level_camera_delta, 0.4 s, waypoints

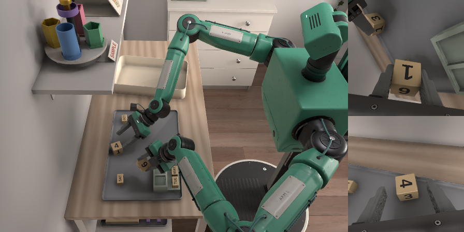R -182 987 744, -74 58 -34, -42 0 91, 66. L -79 957 607, -63 76 16, 56 59 -58, 39. Base. Camera 1060, 3 75 67, 100 -4 0

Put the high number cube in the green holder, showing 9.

R500500500500501500501 L517497502522471501461 B500500500
